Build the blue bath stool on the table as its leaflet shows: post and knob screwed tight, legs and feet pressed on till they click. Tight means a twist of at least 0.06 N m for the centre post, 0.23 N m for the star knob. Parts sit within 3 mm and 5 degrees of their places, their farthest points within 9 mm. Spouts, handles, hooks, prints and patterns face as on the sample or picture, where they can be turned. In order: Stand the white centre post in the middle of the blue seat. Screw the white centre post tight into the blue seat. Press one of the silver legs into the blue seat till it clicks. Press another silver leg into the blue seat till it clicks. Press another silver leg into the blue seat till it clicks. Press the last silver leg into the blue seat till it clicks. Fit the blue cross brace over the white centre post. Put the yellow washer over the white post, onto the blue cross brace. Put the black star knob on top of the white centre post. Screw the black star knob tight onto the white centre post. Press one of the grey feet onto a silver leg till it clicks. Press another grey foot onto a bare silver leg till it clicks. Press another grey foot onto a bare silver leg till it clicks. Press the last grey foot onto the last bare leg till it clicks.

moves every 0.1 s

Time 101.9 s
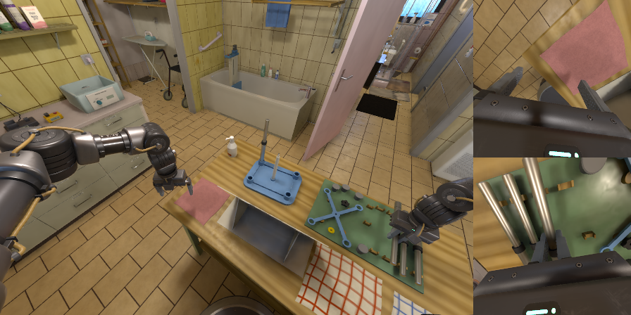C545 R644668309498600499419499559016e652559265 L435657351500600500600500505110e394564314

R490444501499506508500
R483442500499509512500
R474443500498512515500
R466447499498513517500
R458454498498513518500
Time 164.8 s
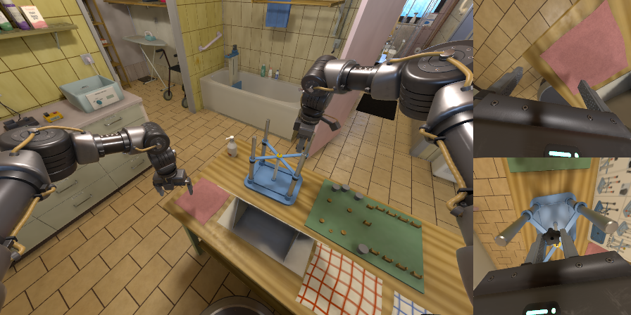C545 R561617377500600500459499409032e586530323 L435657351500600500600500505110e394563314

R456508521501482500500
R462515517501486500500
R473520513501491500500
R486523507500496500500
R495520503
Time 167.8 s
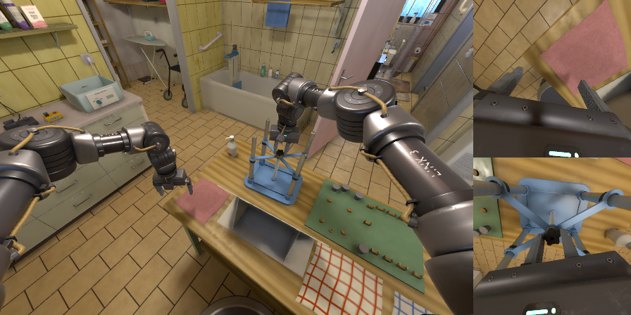C545 R545631385500600499402500519033e564547329 L435656351500600500600500505110e394563314

R500501499500559500500e502498501
R500501499500560500500e502500501
R500501499500560500500e501501501
R500501499500560501500e502500500
R500501499500559500500
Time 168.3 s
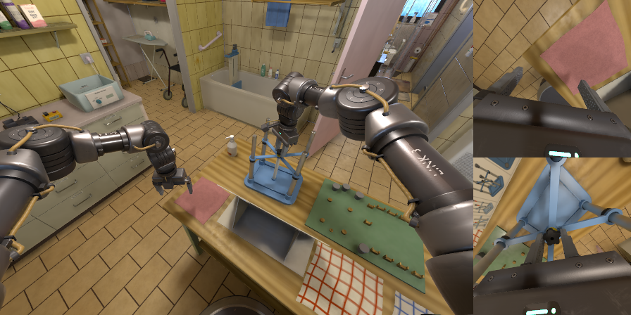C545 R545631385500600499461501592033e565545329 L435656351500600500600500505110e394562314

R500501499501560500500e502500500
R500501499501560500500e503500500
R500501499500560501500e503500501
R500501499500560501500e501501500
R500501499500559500500e499500501
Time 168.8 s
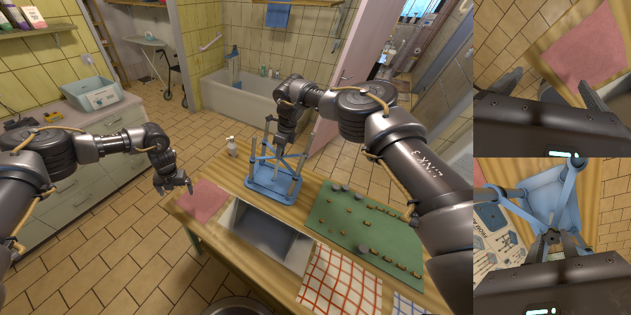C545 R545632385500600500564500577033e565547329 L435657351500600500600500505110e394563314

R500501499500559500500e500500501
R500501499500559500500e499499500
R500501499500560500500
R500501499500559500500e499502501
R500501499500555500500
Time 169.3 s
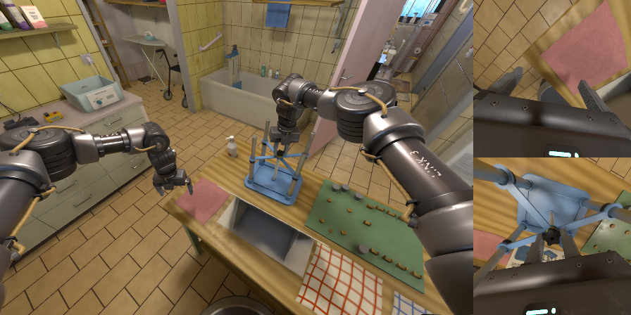C545 R545632385501600500599499490033e564547329 L435657351500600500600500505110e394563314

R501501499500546500500
R501501499500529500500
R501501499500513500500
hold
hold
R500501499500500500510
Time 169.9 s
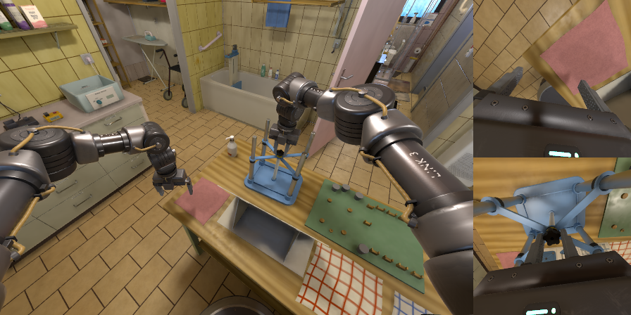C545 R545632385501600500590499457033e564549329 L435657351500600500600500505110e394563314

R500501499500500500507
hold
hold
R500500500500497500500
R500500500500483500500
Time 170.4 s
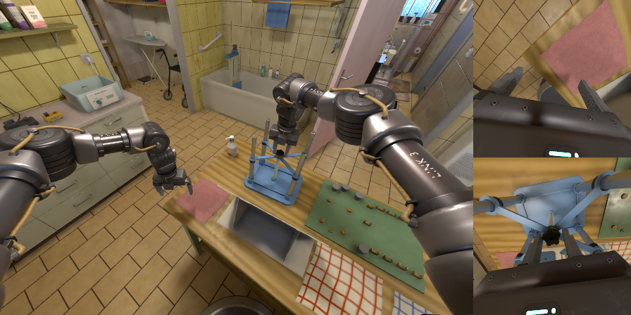C545 R545632385501600500591499459040e565549329 L435657351500600500600500505110e394563314

R500499500500467500500
R500499500500454500500
R500499500499446500500e500487500
R500499500499443500500
R500499500500441500500
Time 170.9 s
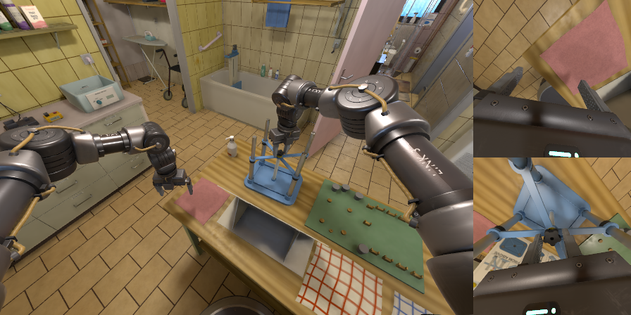C545 R545632385500600499592500539040e565545329 L435657351500600500600500505110e394563314

R500500500500442500500
R501500500500442500500e502497500
R500500500500442500500
R500500500500441500500e501501500
R500500500500442499500
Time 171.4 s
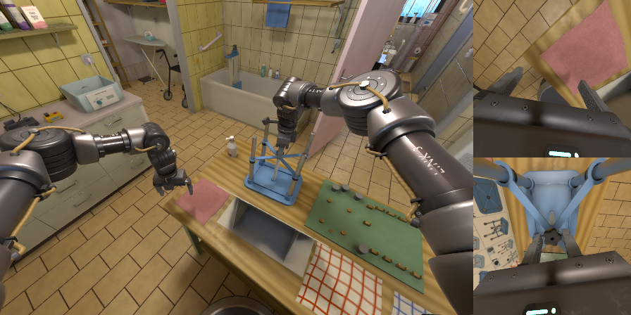C545 R545632385500600500529500596040e565542328 L435657351500600500600500505110e394563314

R500500499500442499500e500502500
R500499499500442499500
R500500499499441500500e501503501
R500499500500440500500e500503500
R500501500500441500500
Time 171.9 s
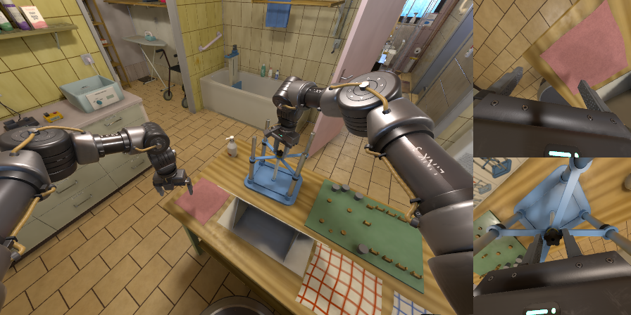C545 R545632384500600499437500578040e565543329 L435657351500600500600500505110e394563314

R501500501500442499500e498500500
R500500500500442499500e499500500
R499499500499441500500e499502501
R500499500499441500500e501500501
R500500500500442500500e500501500
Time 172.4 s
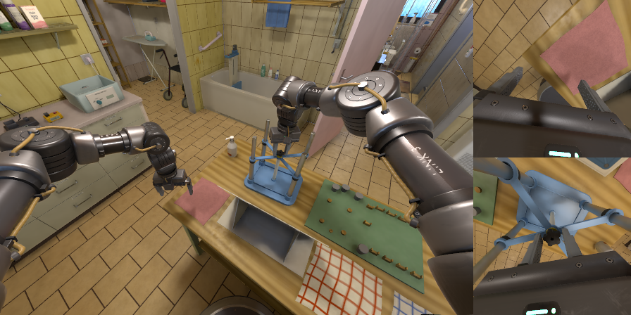C545 R545632385500600499402500482040e565543328 L435657351500600500600500505110e394563314

R500500499500441500500e501501500
R500500500500442500500
R501500500500442499500e500501500
R500500500500441499500
R500500500499442500500e501501501
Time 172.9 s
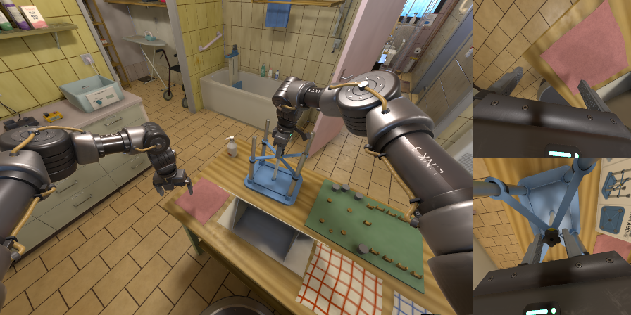C545 R545632384500600500451500413040e565543328 L435657351500600500600500505110e394563314

R500499500499442500500e498498500
R500500499499442500500
R500500500500447500500
R500499500500455500500
R500500500500472500500
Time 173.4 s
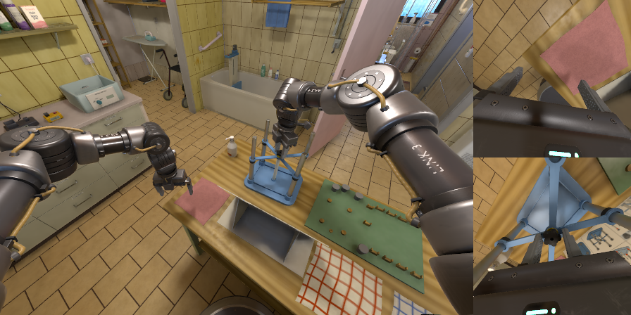C545 R545632385500600499542499409040e564540328 L435657351500600500600500505110e394563314

R500500500500487500500
R500500500
R500500500500500500497
R500500500500501500496
hold
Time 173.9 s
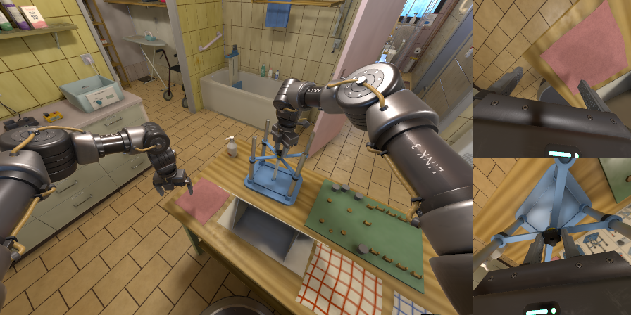C545 R545632385500600499547499412036e564539328 L435657351500600500600500505110e394563314

R500499500500500500497
hold
R500499499500500500497
hold
hold
R500499500500503500500
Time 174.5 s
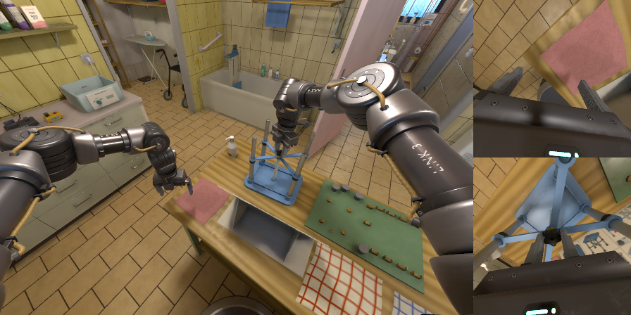C545 R545632384500600499547499412032e564539328 L435657351500600500600500505110e394563314

R500499499500516500500
R500500499500532500500
R500500499500547500500
R500500499500554500500
R500500499501558500500
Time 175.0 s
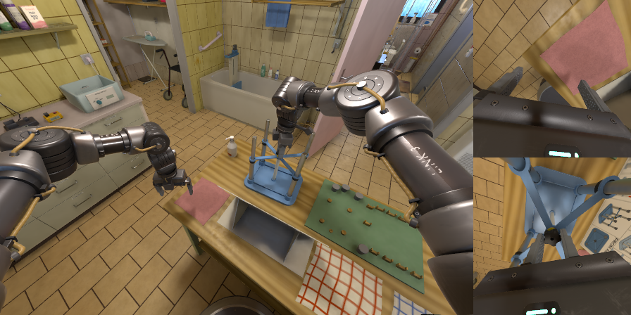C545 R545632384500600499495499400032e564542328 L435657351500600500600500505110e394563314

R500500499501558500500
R501500499500559500500
R501500499500558501500
R500500499500559500500e500505501
R500500499500559500500e500500501
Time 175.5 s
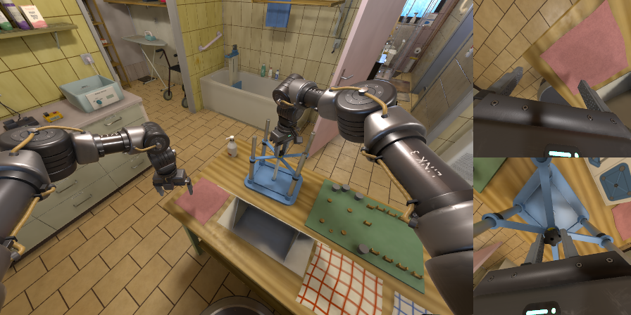C545 R545632385500600499410500457032e565546329 L435656351500600500600500505110e394563314

R500500499500559500500
R500500499500559500500e501500501
R500500499500559500500
R500500499500559500500e501498501
R500500499500559500500e502497501
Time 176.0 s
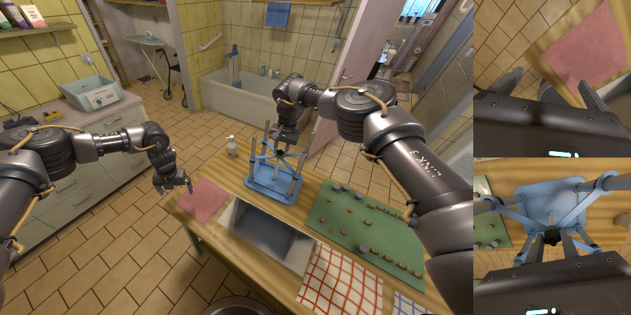C545 R545632385500600499414500551032e564547329 L435656351500600500600500505110e394563314

R500500499501559500500
R500500499501559500500e503500500
R500500499500558500500
R500500499500558501500e501499500
R500500499500559501500e502497500
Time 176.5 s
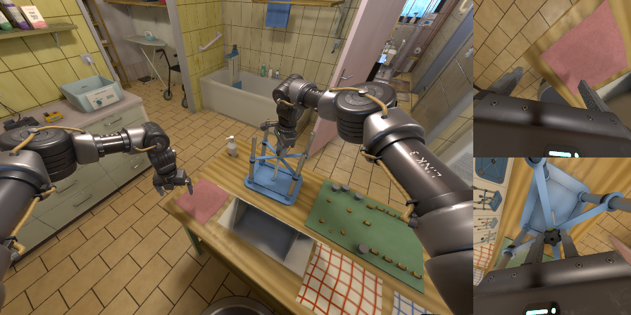C545 R545633385500600500494500600033e565548329 L435657351500600500600500505110e394563314

R500500499500559500500
R500500499500558500500e500501501
R500500499500558500500e500500501
R500500499501559500500e502499500
R500500499500558500500e500499501
